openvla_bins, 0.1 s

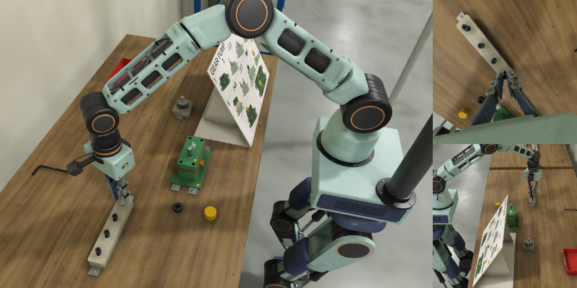R -249 132 903, -5 69 72, -82 -44 37, 12. Base. Camera 822, 3 -69 -72

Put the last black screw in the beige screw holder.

127 129 129 128 128 128 0 128 128 128
